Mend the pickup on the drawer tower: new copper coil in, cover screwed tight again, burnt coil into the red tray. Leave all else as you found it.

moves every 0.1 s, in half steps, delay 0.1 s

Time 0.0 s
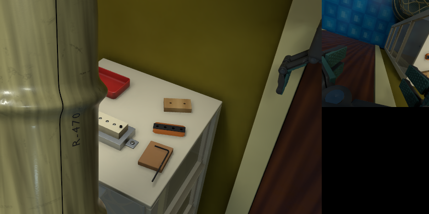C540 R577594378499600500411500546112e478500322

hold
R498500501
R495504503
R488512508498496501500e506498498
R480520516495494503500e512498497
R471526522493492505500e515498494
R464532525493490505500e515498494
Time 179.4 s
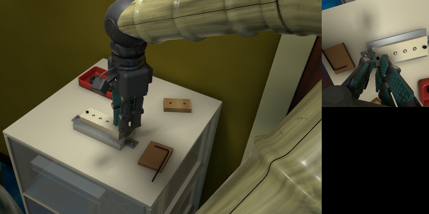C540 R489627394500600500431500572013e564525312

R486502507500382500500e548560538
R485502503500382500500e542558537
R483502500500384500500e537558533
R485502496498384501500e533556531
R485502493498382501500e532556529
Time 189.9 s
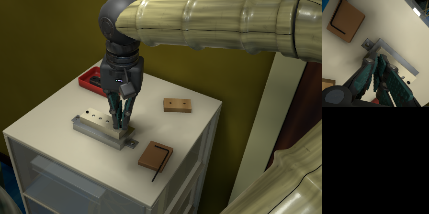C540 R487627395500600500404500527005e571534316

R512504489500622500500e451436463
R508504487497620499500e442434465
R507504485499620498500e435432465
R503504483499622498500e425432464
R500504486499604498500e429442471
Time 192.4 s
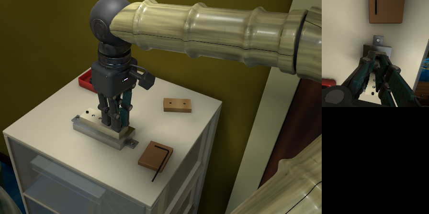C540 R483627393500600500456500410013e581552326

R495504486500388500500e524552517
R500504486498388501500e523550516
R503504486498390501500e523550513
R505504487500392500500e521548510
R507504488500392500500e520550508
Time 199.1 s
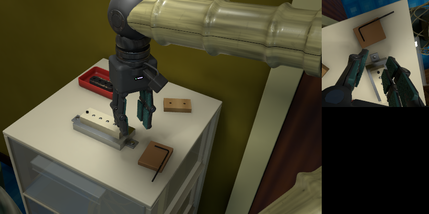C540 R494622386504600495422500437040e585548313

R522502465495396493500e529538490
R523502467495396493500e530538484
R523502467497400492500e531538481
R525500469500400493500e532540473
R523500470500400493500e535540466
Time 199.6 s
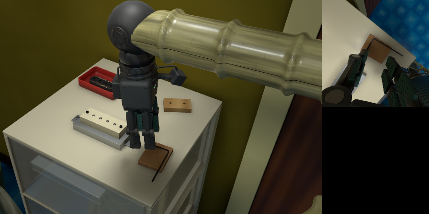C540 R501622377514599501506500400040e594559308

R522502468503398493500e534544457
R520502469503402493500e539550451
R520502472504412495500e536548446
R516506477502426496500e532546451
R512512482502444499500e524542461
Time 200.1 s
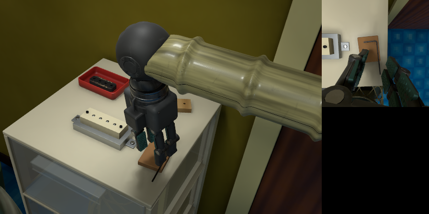C540 R507623369512598516581500441040e603571295

R508524490502464499500
R504530495502480499500
R501520497
R499506498500498500500
hold
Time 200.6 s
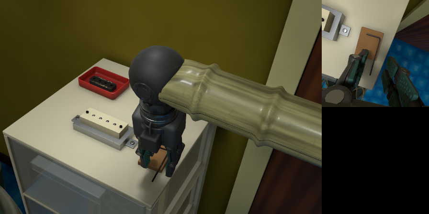C540 R509628366509598520593500462040e606577291

R498500501
hold
hold
hold
hold
R494508492498500501474
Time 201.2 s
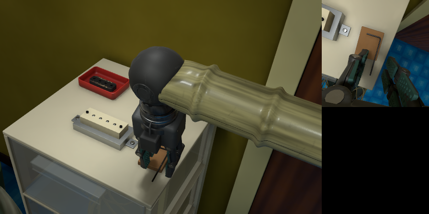C540 R508628367509598520593500462040e606577291

R490514485
R492512488
hold
hold
hold
R499498498
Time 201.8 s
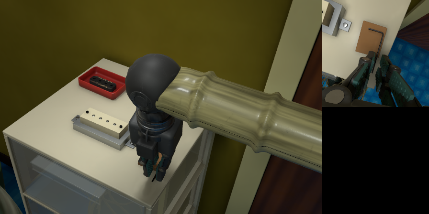C540 R507630364508598520593500462014e606577291

Re500506500
Re500512500
Re497514499
R499498503e495514496
Re495516496
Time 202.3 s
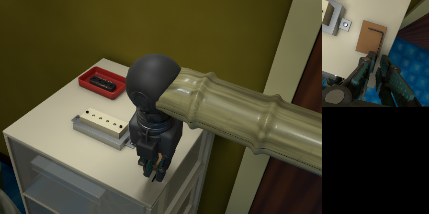C540 R507630364508598520593500462014e605580291

R500498500e494520495
Re494522495
Re494524495
Re493524497
Re493524497
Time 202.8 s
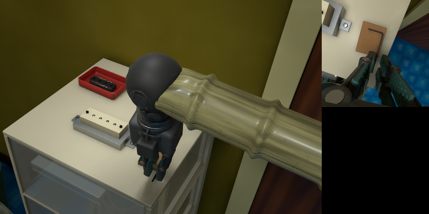C540 R507630364508598520593500462014e604586289

Re493522497
R498500501e493522497
Re493524497
Re493522497
Re496516498
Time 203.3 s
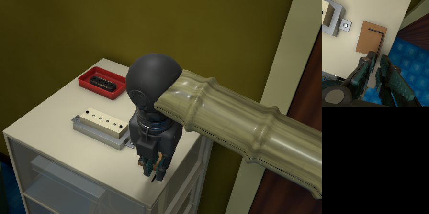C540 R507630364508598520593500462014e602592288

Re497510499
R500502500
R500502500
hold
hold
hold
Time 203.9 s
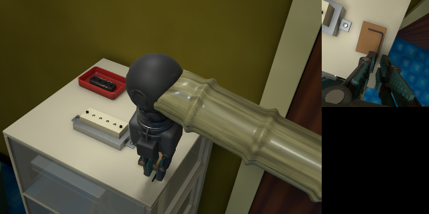C540 R507630364508598519593500462014e602593288

R494512492500498500500
R491522484
R495526486502498499500
R498524494
R497516499
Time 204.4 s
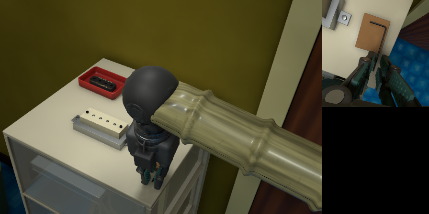C540 R506635362508598520593500464014e603595287

hold
R500506500498500501486
hold
R500506500
hold
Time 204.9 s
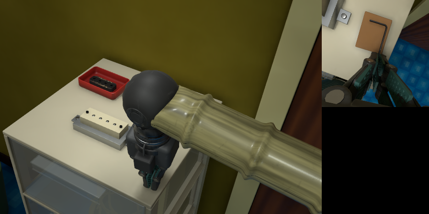C540 R506635362508598521593500464003e603595287

hold
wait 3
R500480500e495496503
R498456501499500498500e491486504
R491438504497502492500e478460517
R478434507494502485500
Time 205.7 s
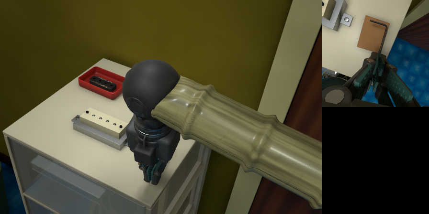C540 R506627362510598520593498463003e601591288

R463452513489504474500e432396554
R451478517485506464500e402368562
R444490517483508458500e379358564
R444494517483508458500e373378573
R445498516483508461500e377406579
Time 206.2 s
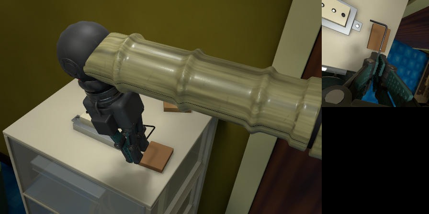C540 R494620366538592507586468461003e581566301

R451504517483506465500e383422566
R459510514487504470500e386428542
R474522508492502481500e410442513
R488534503e443460495
R494528502502500503500e477480491
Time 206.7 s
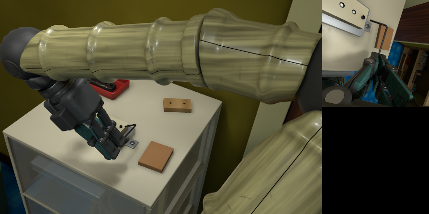C540 R484625369560580494573442463003e549543315

R491510504506500508500e500496493
R491498504507500514500
R493492505510500522500
R497490502513500525500
R494490502513500525500
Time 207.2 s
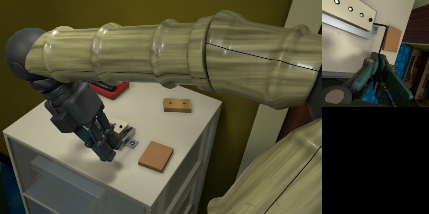C540 R482625370548588500580457459003e555544310

R491492504513500525500
R491492504514500527500
R491492504514498527500
R492494506514498527500e551534475
R490496507514500527500e549536476
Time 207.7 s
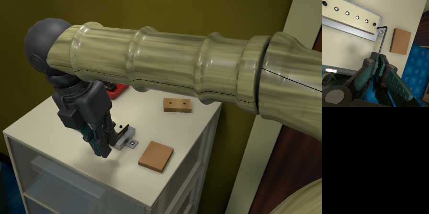C540 R480623371526596512587482455003e567551302

R492496506513500525500e545534474
R494488502511500519500e535526476
R496476501506498513500
R493466505501494509500
R489462512496488505500
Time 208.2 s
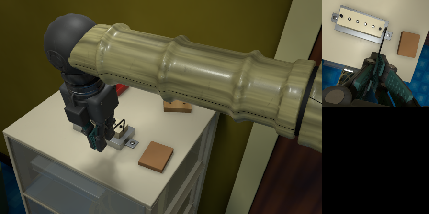C540 R478618372510598519590500456002e574557296

R478466527491472504500
R463474542486458505500
R457482551483452504500
R458484545485454503500
R469496533488466501500e485516566
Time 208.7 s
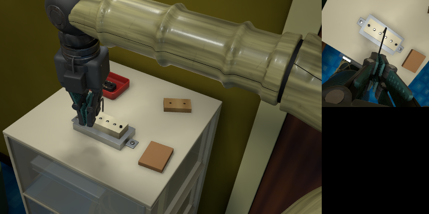C540 R470611382501600509600500490002e571559313

R482510520493480500500
R493512507498490501500
hold
R499500498
hold
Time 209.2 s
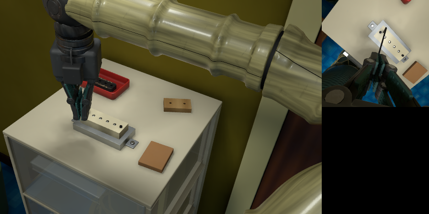C540 R467613384500600506600500500002e570561318

hold
R496500498497502499500
R491500497
R489502498497502499500
R493502497
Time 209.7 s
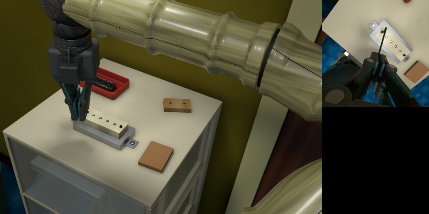C540 R466613384500600504600500499002e569560319

R499504498
R499506498
hold
R500504500
R500504500
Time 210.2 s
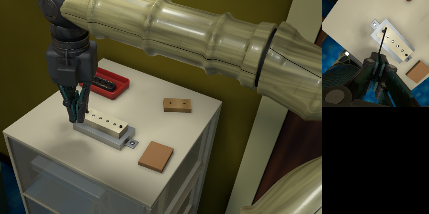C540 R466614384500600504600500499002e569561320

R500506500
hold
R500500500
hold
hold
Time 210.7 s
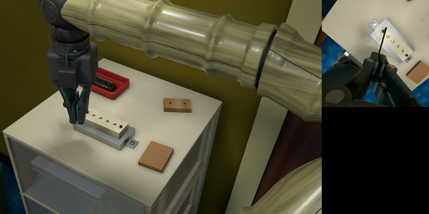C540 R466615384500600504600500499002e569561320

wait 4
R500502500500498500500
hold
R498502501
R498504501
R501504502
R501502502
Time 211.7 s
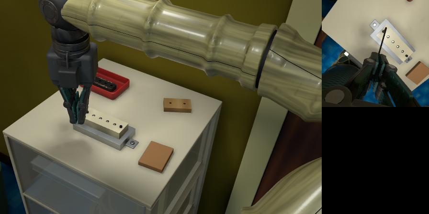C540 R466615384500600505600500500002e569561320

R498502501
R497502502
R499502503
R499502503498500501500
R499504503501500502500
